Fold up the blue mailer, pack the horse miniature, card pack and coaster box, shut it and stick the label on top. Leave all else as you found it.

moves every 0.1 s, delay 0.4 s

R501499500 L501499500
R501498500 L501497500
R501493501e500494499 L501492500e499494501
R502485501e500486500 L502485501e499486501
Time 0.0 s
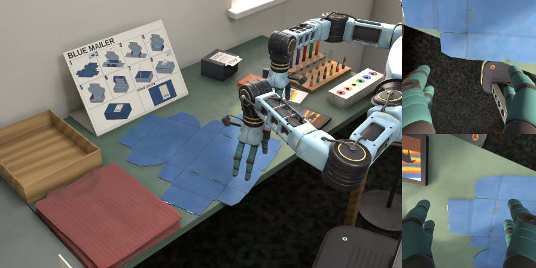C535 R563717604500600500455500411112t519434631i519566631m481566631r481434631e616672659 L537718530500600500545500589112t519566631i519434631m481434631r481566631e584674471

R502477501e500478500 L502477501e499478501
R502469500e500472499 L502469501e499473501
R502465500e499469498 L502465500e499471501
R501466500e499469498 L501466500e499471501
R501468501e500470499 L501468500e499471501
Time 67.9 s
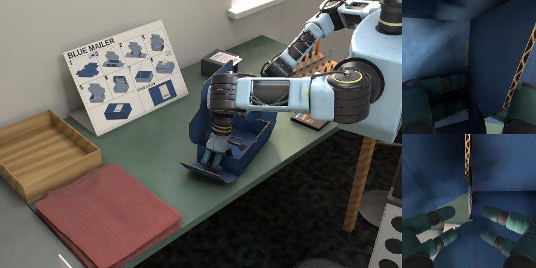C535 R536727612452584524452497412033t519475610i519524610m481524610r481475610e615653647 L512750557486596475453472416000t519508607i519494604m481494604r481509607e519651510

R524488514466494487500
R525488522471495490500
R529489535479496493500
R531493548e532495501
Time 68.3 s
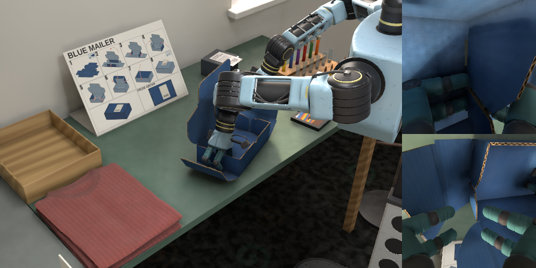C535 R546722615466593489456474414034t519475610i519525610m481525610r481475609e631646652 L512749557479591463456458421000t519509608i519493605m481493605r481510608e523653516

R532500554e530495500
R528510550e524498499
R522522539e512502499
R513535522
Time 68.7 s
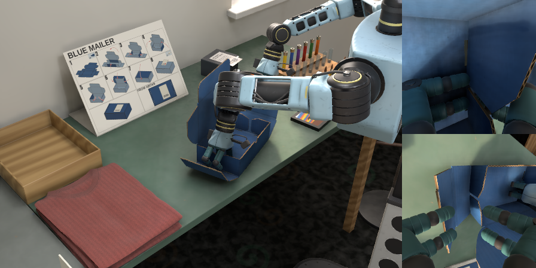C535 R553719620476590463456456421034t519475610i519525610m481525610r481475609e637646653 L512749557479591463456458421000t519509608i519493605m481493605r481510608e523653516

R504546505
R498544495
R497531493
R498516495
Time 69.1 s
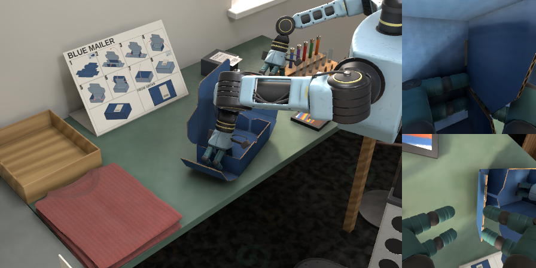C535 R562720636477588459457453423034t519475610i519525610m481525610r481475609e645645653 L512749557479591463456458421000t519509608i519493605m481493605r481510608e522653516

hold
hold
L500507497
hold
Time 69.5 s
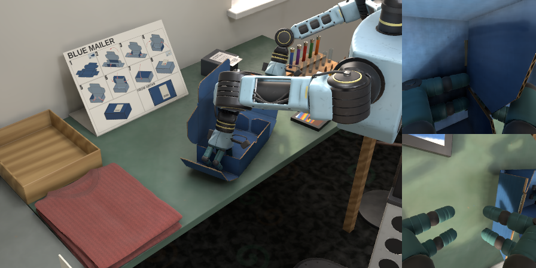C535 R562734637478588458457453423034t519475610i519525610m481525610r481475609e641649653 L512749557479591463456458421000t519509608i519493605m481493605r481510608e522653516

R496508494
R490522483
R485530474
R483528470
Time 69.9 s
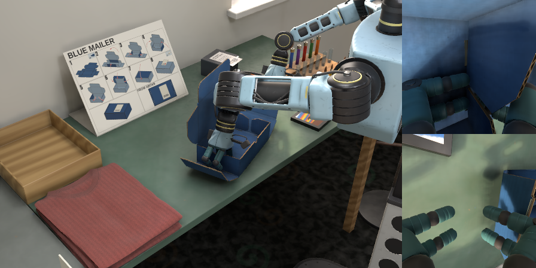C535 R562734636478588459457453423034t519475610i519525610m481525610r481475609e641650653 L512749557479591463456458421000t519509608i519493605m481493605r481510608e522653516

R483517470
R484504472
R485493473
R485485474e489494500
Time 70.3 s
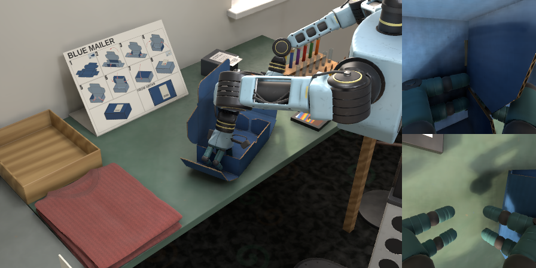C535 R560740632478588458457453423034t519475610i519525610m481525610r481475609e638652652 L512749557479591463456458421000t519509608i519493605m481493605r481510608e523653516

R485482474e489491501 Le506510505
R485481475
R486483475
R486486476
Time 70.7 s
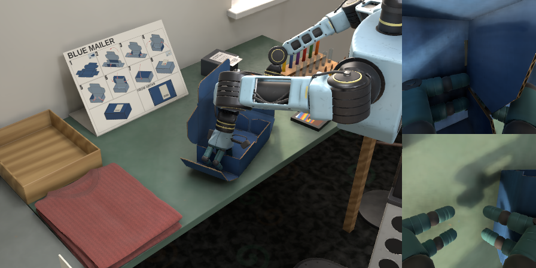C535 R555741622478588459457453423034t519475610i519525610m481525610r481475609e632654651 L512749557479591463456458421000t519509608i519493605m481493605r481510608e523653516

R488487478
R489485481
R490483481
R489482480m500501500
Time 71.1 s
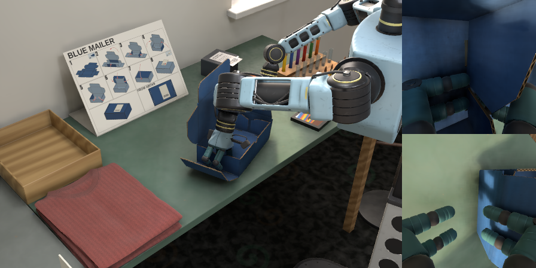C535 R551737616478588459457453423034t519475610i519525610m481525610r481475609e629652651 L512749557479591463456458421000t519509608i519493605m481493605r481510608e522654516

R487488477
R485498476
R487510477
R490519482
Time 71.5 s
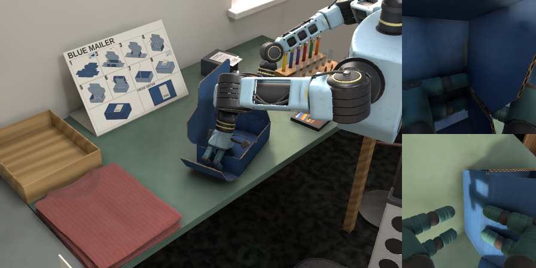C535 R547731609478588459457453423033t519475610i519524609m481524609r481475609e626651651 L512749557479591463456458421000t519509608i519493605m481493605r481510608e522654516

R493526488i500503502e485510493
R496529493i500504502
R498529497i500504502
R500527498
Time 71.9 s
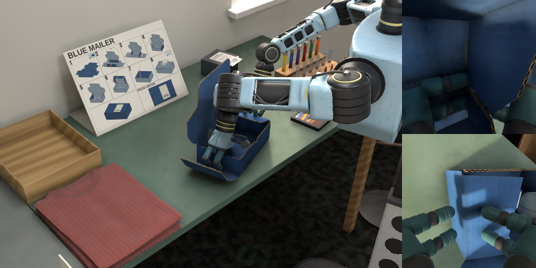C535 R544731604478588459457453423031t519475610i519523608m481525609r481475609e622651650 L512749557479591463456458421000t519509608i519493605m481493605r481510608e522654516

R500523499
R501520500i500502501r500499501
R501516501
R502512503m500500501r500499502
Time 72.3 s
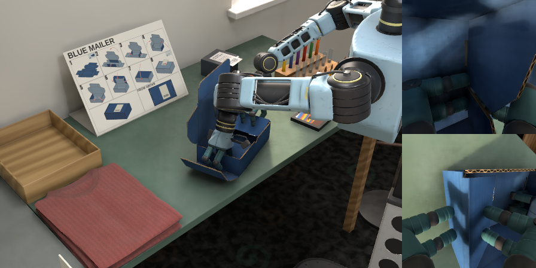C535 R543739602478588459457453423034t519475609i519525609m481525609r481475609e618654648 L512749557479591463456458421000t519509608i519493605m481493605r481510608e522654516

R502508504499500501500t500505498i500492497m500492497r500508497
R502504504497500503500t500511494i500483491m500484491r500516491
R502501503494500504500t500514491i500478485m500479485r500521485
R501499503492500505500t500510494i500483488m500483488r500517488
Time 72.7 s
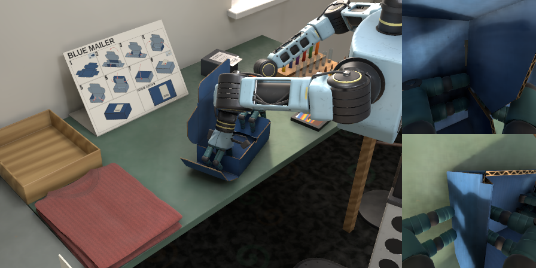C535 R543744602478588459457453423035t519475609i519526610m481525609r481475609e617657647 L512749557479591463456458421000t519509608i519493605m481493605r481510608e522654516

R501499502492500505500t500506495i500488491m500488491r500513491
R500501502494500504500t500502497i500494495m500494495r500507497
R501505502495500503500t500499499i500498497m500497497r500502501
R501509502496500503500t500497500i500501498m500500498r500498503
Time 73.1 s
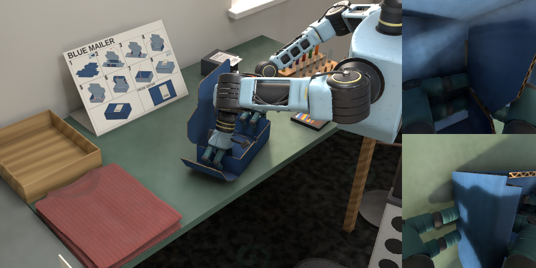C535 R544746603476587456458450425018t519483607i519517608m481517607r481483606e619659647 L512749557479591463456458421000t519509608i519493605m481493605r481510608e522654516

R501506502500500500500t500497501i500502499m500501499r500496505
R501499501507500496500r500497503
R501495501510500493500t500499500i500499499m500498498r500500501e486483502 Lm500502500
R500494501509500495500t500498501i500501500m500500499r500499500
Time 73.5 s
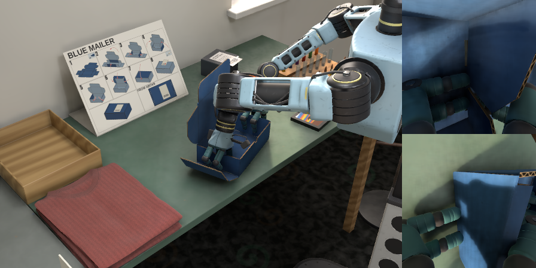C535 R543746603473583451459444428019t519483607i519518608m481517608r481485604e621661647 L512749557479591463456458421000t519509608i519493605m481493605r481510608e522654516

R500495500505500497500t500503499i500497498m500495498r500504499
Ri500496498
Rt500504499i500495497m500494497r500504499
Rt500503499i500494497m500493497r500505499
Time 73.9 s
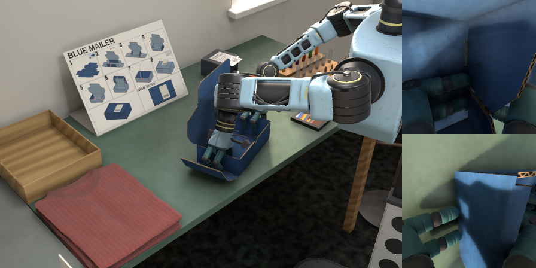C535 R544746603476587456457450425024t519480607i519520608m481520608r481482607e620660647 L512749557479591463456458421000t519509608i519493605m481493605r481510608e523654516

Rt500503499i500494497m500493496r500505498
Rt500503499i500494497m500493496r500506498
Ri500494497m500493496r500506497
Rt500502499i500494496m500492495r500507497
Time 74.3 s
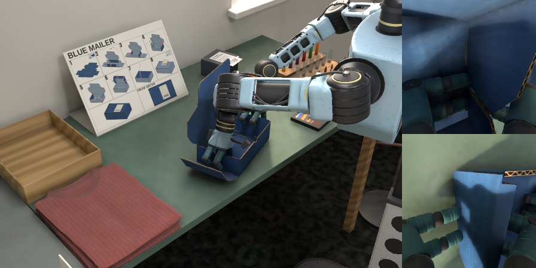C535 R544746603477588459457453423019t519483607i519519608m481518608r481484607e618657647 L512749557479591463456458421000t519509608i519493605m481493605r481510608e522654516

Rt500502499i500493496r500507496
Rt500503498i500493495m500492494r500508495
Ri500493495m500492494
Ri500493495m500491494r500509495
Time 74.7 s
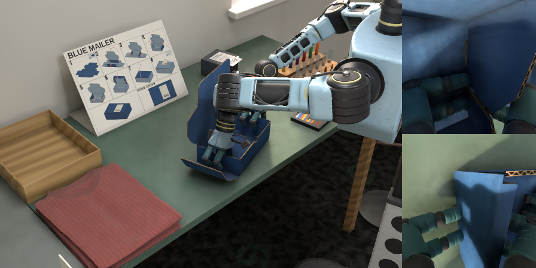C535 R544746604477588459456453423015t519485606i519517607m481516608r481485607e618657647 L512749557479591463456458421000t519509608i519493605m481493605r481510608e522654516

Rt500504497i500492494m500491493
Rm500491493r500510494
Ri500492493m500490492
R501498500t500505497i500491493r500511493
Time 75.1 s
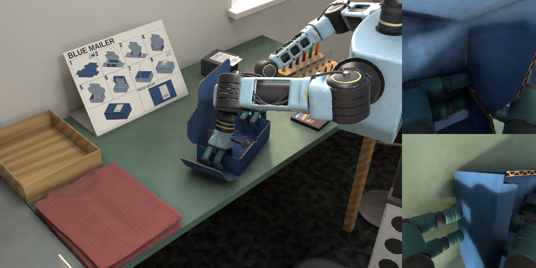C535 R544746604477589459456453423014t519485606i519515607m481515608r481485606e618657647 L512749557479591463456458421000t519509608i519493605m481493605r481510608e522654516

Rm500489492
R501497500t500505496i500490492m500489491r500512492
Rt500505496
Rt500506496i500490492m500489491r500513491
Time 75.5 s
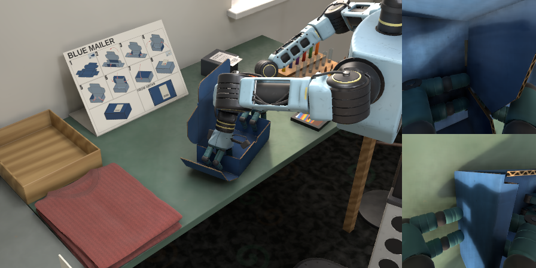C535 R544746604478589459456454423013t519486606i519515607m481514608r481486606e618657647 L512749557479591463456458421000t519509608i519493605m481493605r481510608e522654516

Ri500489491m500488490
Rt500506495r500514490
Rt500506495i500489490m500487489 L500507496496500502500
Ri500489490r500514489
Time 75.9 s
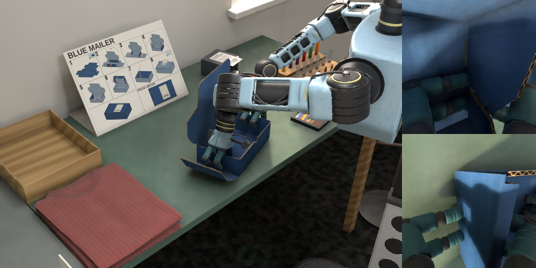C535 R544746604478589459456454423012t519486606i519514607m481514608r481486606e618657647 L512749557479591464456458421000t519509608i519493605m481493605r481510608e522654516

Rt500507495i500488490
hold
Ri500489490
hold
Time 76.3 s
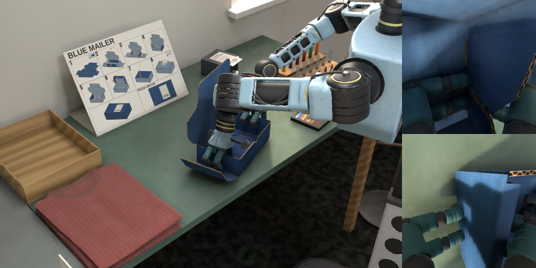C535 R544746604478589460456454423010t519487606i519513607m481513607r481487606e618657647 L512749557479591464456458421000t519509608i519493605m481493605r481510608e522654516

Rt500505496i500491492m500490491r500512491
Rt500502498i500496496m500495496r500506496
Rt500499500i500501500m500501500r500499500
Rt500497500i500503500m500503500r500497500
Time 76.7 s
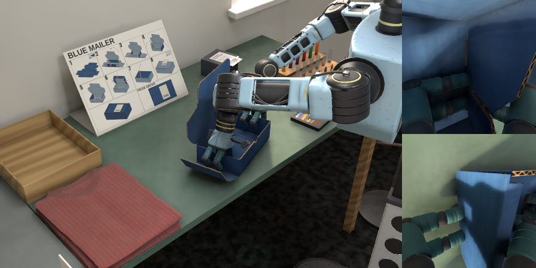C535 R544746604478589459456454423008t519488606i519512606m481511607r481488606e618657647 L512749557479591464456458421000t519509608i519493605m481493605r481510608e522654515

hold
hold
Ri500500499m500500499
R500500500498500501500
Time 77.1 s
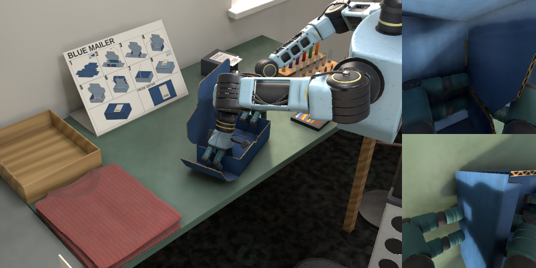C535 R544745604477588459457453423012t519486606i519514607m481513608r481486607e618657647 L512749557479591464456458421000t519509608i519493605m481493605r481510608e522654516

R500500500496500502500i500499498m500499498
R500500500494500504500
R500501499492500504500
R500503500493500504500i500498498m500498498
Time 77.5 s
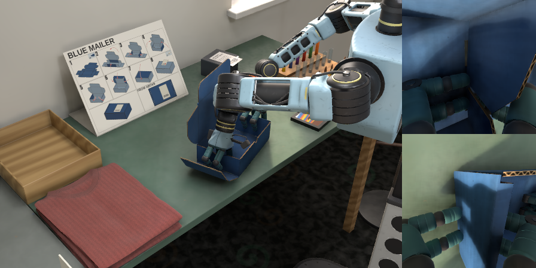C535 R544745604477588459457453423016t519484607i519516608m481516608r481484606e618657647 L512749557479591463456458421000t519509608i519493605m481493605r481510608e522654516

R501506501494500503500
R501510501496500503500
R501512501497500502500
R501510501502500499500i500498499
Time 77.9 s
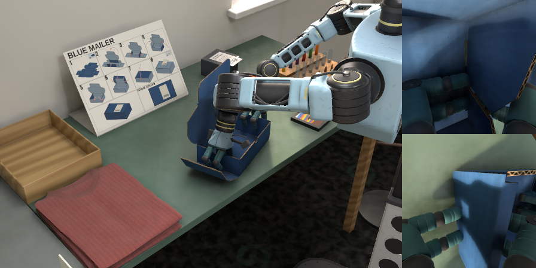C535 R544745603474585454458447426016t519484607i519516607m481516608r481484606e620659647 L512749557479591463456458421000t519509608i519493605m481493605r481510608e522654516

R502506501508500495500m500498499
R502503501515500491500i500497499m500497499
R501501500518500489500e475479498
R500499499520500488500
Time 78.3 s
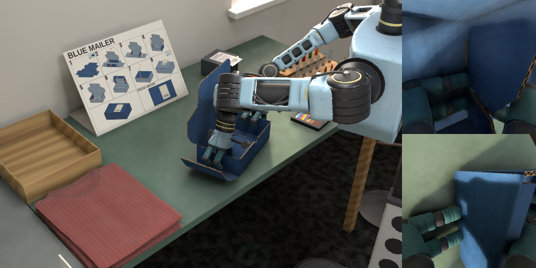C535 R544747603472582450460443429016t519484607i519516606m481516607r481484606e622661647 L512749557479591463456458421000t519509608i519493605m481493605r481510608e522654516

R500496500521500488500
R500495501518500490500
Ri500499500m500499500
hold
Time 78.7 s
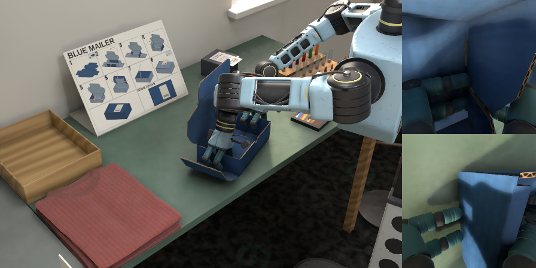C535 R544747604479590462456456422015t519484607i519515606m481514606r481484606e618658647 L512749557479591463456458421000t519509608i519493605m481493605r481510608e522654516

Rt500500502i500502502m500501502r500499503
Rt500503502i500502502m500502502r500502503
Ri500502503
Rt500504501i500502501r500504501
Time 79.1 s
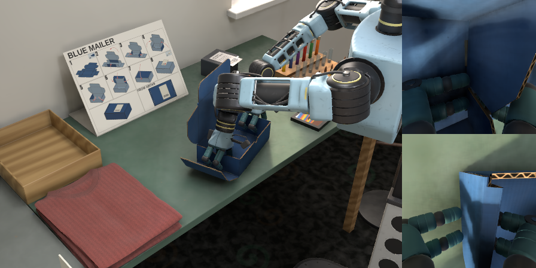C535 R544746604488597478453475416014t519484607i519515606m481514607r481484606e610653645 L512749557479591463456458421000t519509608i519493605m481493605r481510608e522654516

Rt500500501i500501501r500504501
Rr500502500
Rt500503498i500493497m500494497r500504497
Rt500508494i500486491m500487491r500511491
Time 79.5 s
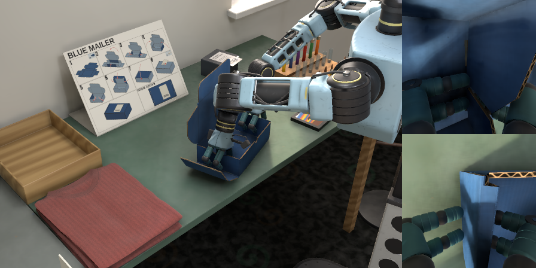C535 R545746605489597479452476415014t519486609i519517609m481516609r481486609e609653644 L512749557479591463456458421000t519509608i519493605m481493605r481510608e522654516

Rt500512490i500481485m500482485r500517485
Ri500485488m500485488
Rt500508494i500488491m500488491r500514489
hold
hold
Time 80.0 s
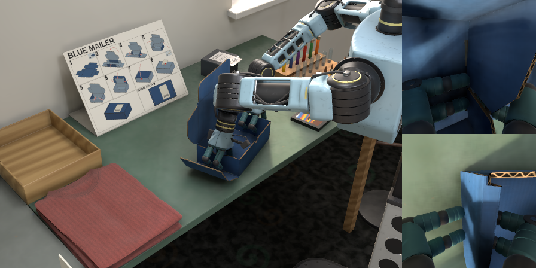C535 R545746605489597479452476415009t519489608i519514608m481513607r481489608e609653644 L512749557479591463456458421000t519509608i519493605m481493605r481510608e522654516

R499498499494500504500t500505496i500492494m500492494r500509493 L499507496498500500500m500501500r500497498
R500498500488500507500t500501499i500498498m500498498r500502498 L499507495501500499500t500499500i500501500r500499500
R501498501483500510500t500499500i500502500m500502500r500499500 L498506494502500498500t500502500i500498500m500498500r500502500
R501499502482500510500t500497500i500503500m500503500r500497500 L498506493503500498500t500504500i500496501m500496501r500503500
R502504504487500508500t500495500i500504499m500504499r500495500 L498505494502500498500r500503500
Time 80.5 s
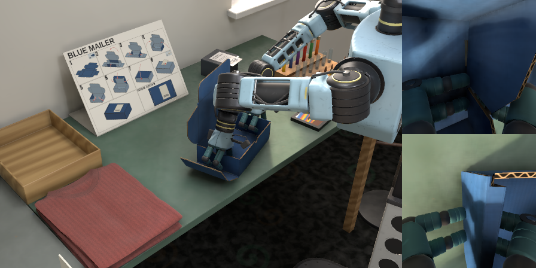C535 R545747605489597479452476415004t519490606i519511607m481511606r481490607e609653644 L512749557479591463456458421000t519509608i519493605m481493605r481510608e522654516

R502508504 L498505494501500499500
R502510504498500502500 L499504495
R502510503i500499498m500499498 Li500498502m500498502r500503501
R502512503501500499500i500498498 Lm500498502
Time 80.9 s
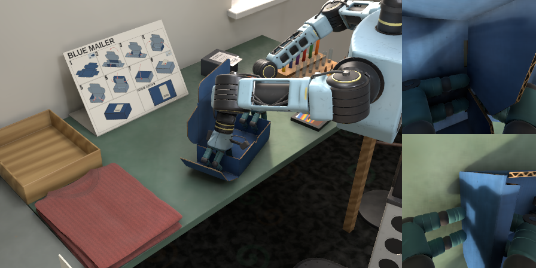C535 R545746605480590462456457421012t519487606i519516608m481516608r481487607e617656647 L512750557481593467455462419004t519511607i519492604m481492604r481511607e521654513

R503513503m500498498 Lt500502501
R503513503i500497498m500497498 Lt500502502i500498503m500498503r500502502
R503512503500500499500 Lm500497503r500502502
R504511504502500498500i500496499 Li500497503
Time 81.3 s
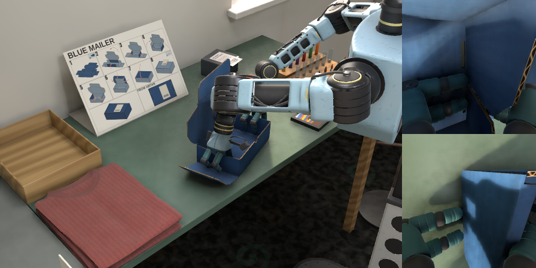C535 R544747605478589461457455422018t519485607i519519607m481518607r481485607e618657647 L512750556482593468455463419005t519512607i519491604m481491604r481512607e520654512

R504510505503500497500m500497499
R505510506504500496500m500496499
R505510507504500496500i500495499e495497499 Lm500497503
R504510505502500498500 Li500497504m500497504
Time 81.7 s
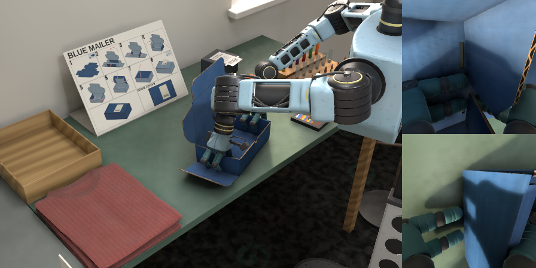C535 R544748605478590462456457421017t519485607i519518606m481518606r481485607e617658646 L512750556482593468455463419006t519513608i519491604m481490604r481514608e521654513

R503510503499500500500i500494498m500495498
R502510501496501502500i500493497m500494497 Li500496504m500496504
R501511500494501502500 Lt500500501
R502511501495500502500i500493497m500494497 Li500496504m500496504
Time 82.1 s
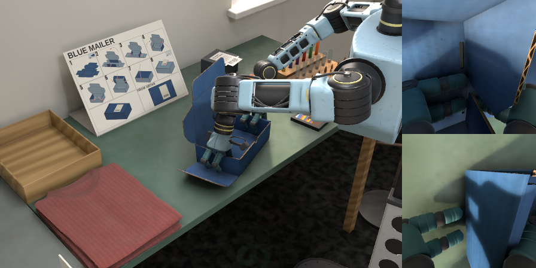C535 R545748606481593467455462419018t519485607i519519608m481519607r481485607e615656646 L512750556482593468455463419007t519513608i519491604m481490604r481514608e521654513

Rm500494497
Ri500494497 Li500496505m500496505r500500501
hold
hold
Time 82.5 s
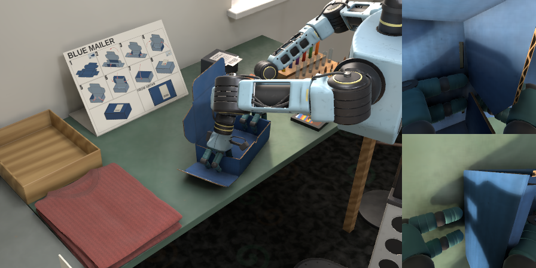C535 R544748605479591464456458421016t519485607i519517607m481517607r481485607e616656646 L512750556482593468455463419007t519513608i519490604m481490604r481514608e520654512

R503507503498500500500 L499505499t500505500i500490505m500490505r500505500
R502505502497500500500 L499505498t500507501i500487507m500487507r500506501
R503507502 L498504497t500507501i500485508m500485508r500507501
R503509503499500500500 L499504497t500505501i500484508m500484508r500505501
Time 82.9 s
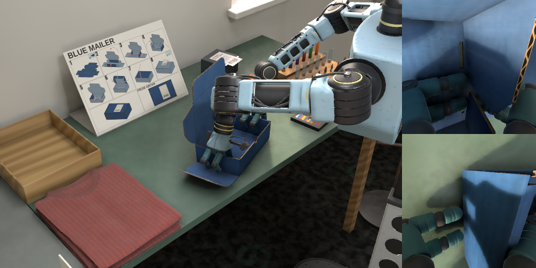C535 R544748605479590463456457421015t519485607i519516607m481516607r481485607e617657646 L512750556482593468455463419007t519513609i519490605m481490605r481514609e520654512

R503511504 L499505498i500484508m500484508
R503513504i500496497 Lt500501500i500484509m500484509r500499500
R503513504500500499500 Lt500498500i500484509m500485509
Lm500485509
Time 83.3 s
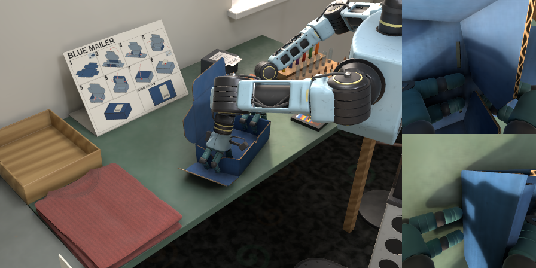C535 R544748605479590461456456422015t519485607i519516607m481516606r481485607e617657646 L511749555482593468455463419017t519519609i519487605m481486605r481519609e520653512

R504513505501500498500 Li500484509m500485509r500498500
R505512507503500497500m500497498 Lm500485509r500499500
R505512508505500496500i500496498 Lm500484509
R505511508505500496500 Li500484509
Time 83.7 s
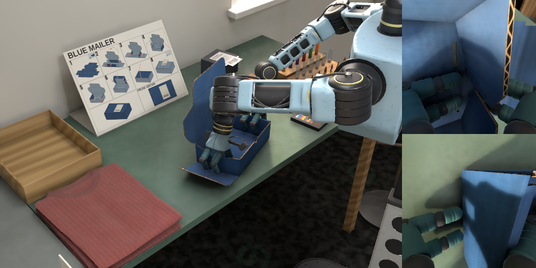C535 R544748605478590462456457421015t519485607i519516606m481515606r481485607e617658646 L511748554482593469455464419021t519520609i519483607m481483607r481520609e520653511

R504511506502500498500m500496497 Li500483509m500484509
R503512504498500500500
R502512502495500502500
R502512502494500502500 Li500483509m500484509
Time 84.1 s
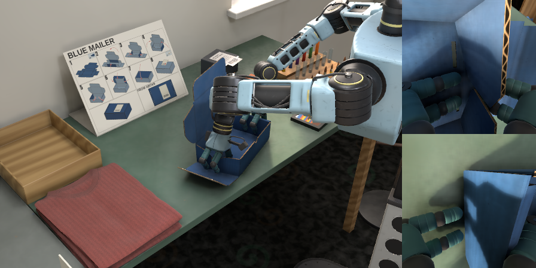C535 R545748606480592466455460420016t519485607i519517607m481517607r481485607e616657646 L511748554482593469455464419021t519519609i519483608m481482608r481519609e519653511

R502512502i500494497m500495497 Lm500483509
R502512503497500501500i500494497m500495497
Ri500495497 Li500482509
Lm500483509
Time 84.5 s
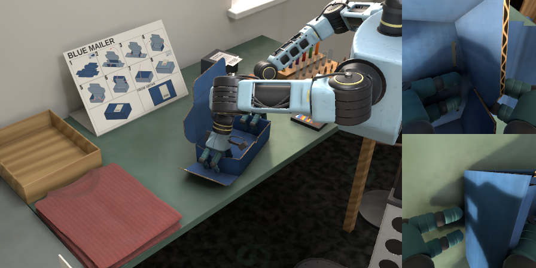C535 R545748605480591465456459420016t519485607i519517607m481517607r481485607e616657646 L511748554482593469455464419021t519519609i519482608m481482608r481519609e519652511

hold
hold
R502506502498500500500t500494501i500501499m500502500r500494501
R501501500t500492502i500504501m500505501r500492502 L501509502499500500500t500504500i500477508m500478508r500504500
